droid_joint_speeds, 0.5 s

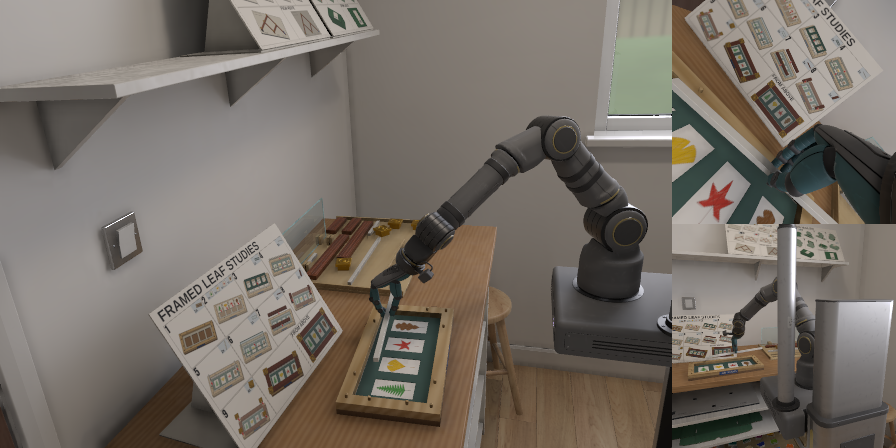R joints -22 30 13 97 -52 30 69, 527 246 84, 0 -1 -100, 100 5 0, 6, tips 13 29 105, 18 47 106, 3 48 105. Torso joints 559. Base. Camera 252 1265 702, 32 -88 -36, -94 -32 -7

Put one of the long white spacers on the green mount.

[-0.18, 0.19, 0.01, -0.11, -0.21, 0.05, 0.30, 1.00, 0.002, 0.000, -0.001, 0.000, 0.000, 0.000, 0.000, 0.000, 0.000, 0.000, 0.000, 0.000, 0.000]
